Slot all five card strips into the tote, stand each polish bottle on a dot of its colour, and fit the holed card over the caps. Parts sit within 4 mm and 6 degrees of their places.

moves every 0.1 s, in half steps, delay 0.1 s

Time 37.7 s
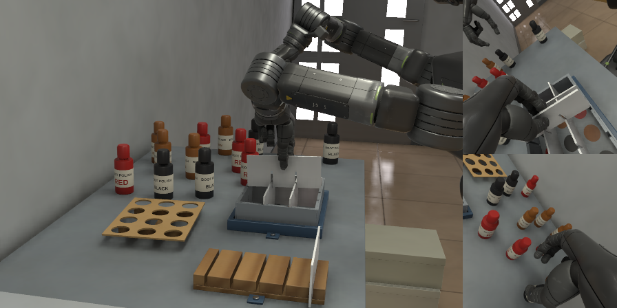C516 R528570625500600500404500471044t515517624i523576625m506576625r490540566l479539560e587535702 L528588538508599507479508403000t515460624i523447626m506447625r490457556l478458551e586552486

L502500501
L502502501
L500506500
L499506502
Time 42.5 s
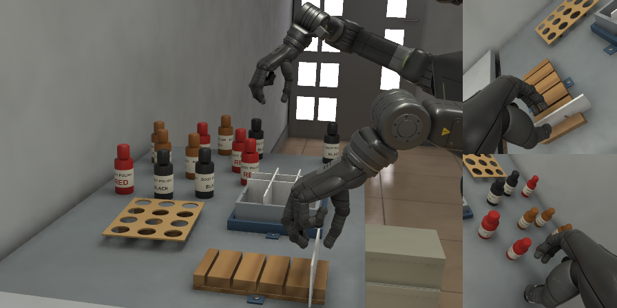C516 R528570624500600500404500471044t515517624i523576625m506576625r490540566l479539560e587535702 L533595458500600500598500479022t515471624i523435626m506435625r490460566l479461560e633554456

hold
hold
L502496504
L502494504
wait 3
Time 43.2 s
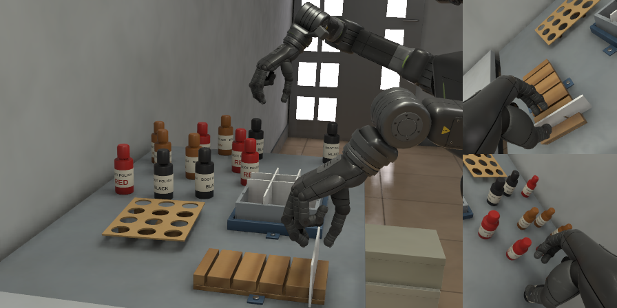C516 R528570624500600500404500471044t515517624i523576625m506576625r490540566l479539560e587535702 L533595458500600500598500479022t515471624i523435626m506435625r490460566l479461560e633554456

L502512501t500497500i500504500m500503500
L502526501t500495500i500506500m500505500
L502530501i500506500m500505500
L500520503t500496500i500506500m500505500
Lt500496500i500506500m500505500
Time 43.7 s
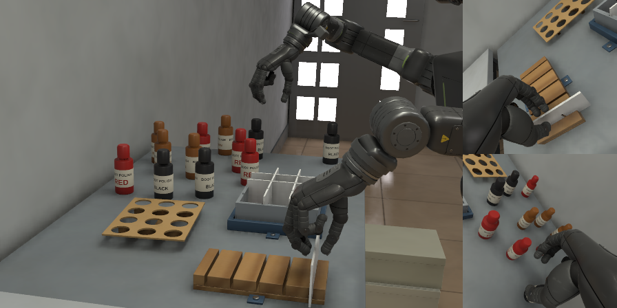C516 R528570624500600500404500471044t515517624i523576625m506576625r490540566l479539560e587535702 L533599458500600500598500479011t515467624i523441626m506440625r490460566l479461560e633555456

Lt500496500i500507500m500505500
Lt500496500i500506499m500505500
L503494502t500496500m500505500
L502480501t500498499i500503499m500501499
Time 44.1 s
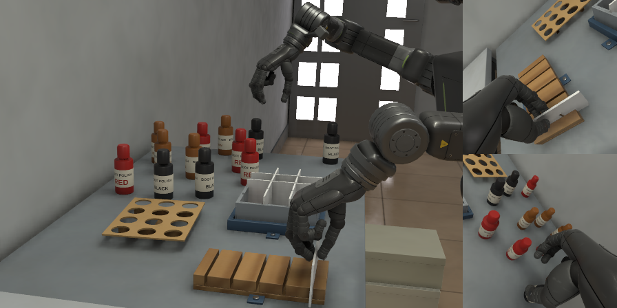C516 R528570624500600500404500471044t515517624i523576625m506576625r490540566l479539560e587535702 L533600458500600500598500479001t515463625i524448626m506446626r490460566l479461560e633555456

L502458504t501493497i499505498m500502498r500500499l500500498
L500424510499506502500t502487495i498508497m500504497r500500497l501500497e493478503
L500402524500514500500t502486495i498508497m500505497
L497408552500534500500r500500497l501499497
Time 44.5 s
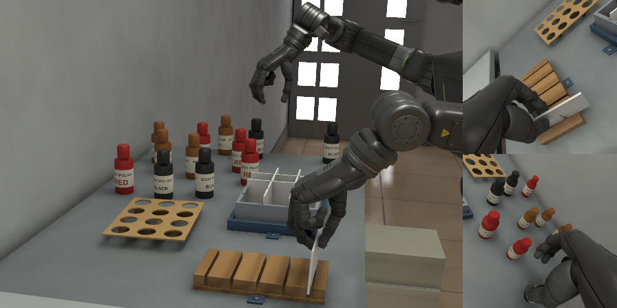C516 R528570624500600500404500471044t515517624i523576625m506576625r490540566l479539560e587534702 L533591459500600500597500477000t515462624i524449625m506447625r490460564l479461558e632552456

L495436580502552501500r500500497
L493468603502566501500r500500497l500500498
L491486613503574502500r500500497l500500498
L492496619504578501500e433494526
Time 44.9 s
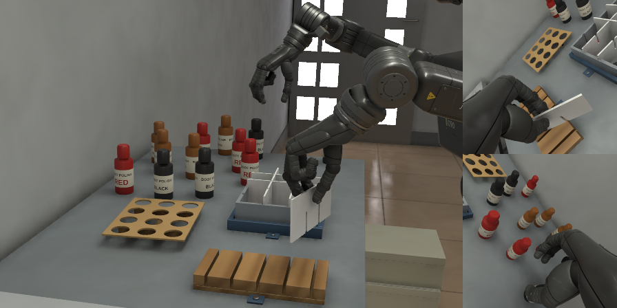C516 R528570625500600500404500471044t515517624i523576625m506576625r490540566l479539560e587534702 L531581474499600501584501446000t515461624i524449625m506447624r490460560l479461555e624550459

L491498616504576501500r500499497l500499498e431492532
L491498616503576502500
L491496621503576502500
L492500619503578502500r499499499l500499499
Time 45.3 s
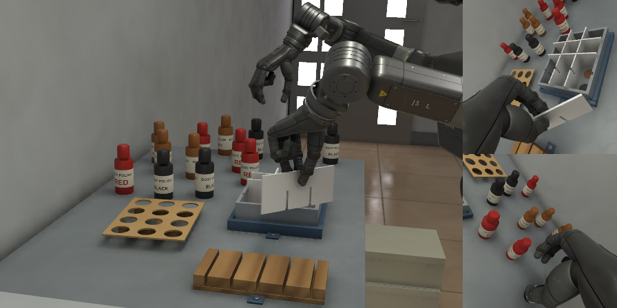C516 R528570624500600500404500471044t515517624i523576625m506576625r490540566l479539560e587534702 L529580496499600504547503412000t515461624i524449625m506447624r490459557l479460552e610549465

L490498618504576501500e412498565
L491498613504574501500e414494574
L493498603503566502500r500499499l500499499
L495496580503552502500
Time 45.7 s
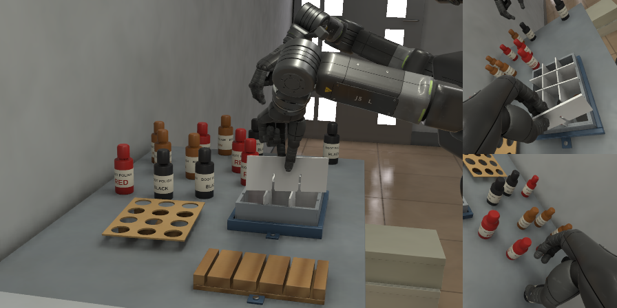C516 R528570625500600500404500471044t515517624i523576625m506576625r490540566l479539560e587534702 L526581517501600506500506400000t515461624i524449625m506447624r490458557l478459552e594549478

L499498553502536501500
L500498527
L500498510500506500500
hold
